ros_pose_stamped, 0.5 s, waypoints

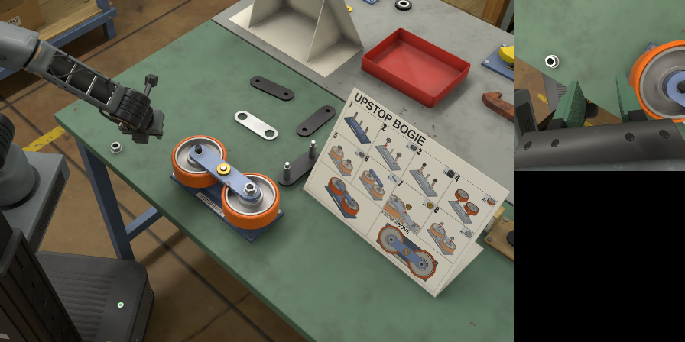R 194 -346 151, 47 3 -88, 6 -100 0, 42. Base. Camera -773 -741 1229, 63 8 -78, 13 -99 0
pose: {position: {x: 0.1939, y: -0.3455, z: 0.1511}, orientation: {x: -0.969, y: -0.030, z: -0.245, w: 0.007}}
gripper: {position: 0.0423}
base: {forward: 0.0000, left: 0.0000, turn_left: 0.000}

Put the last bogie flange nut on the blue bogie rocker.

pose: {position: {x: 0.2109, y: -0.3015, z: 0.1349}, orientation: {x: -0.939, y: -0.303, z: -0.156, w: 0.049}}
gripper: {position: 0.0503}
base: {forward: -0.0002, left: 0.0000, turn_left: -0.001}
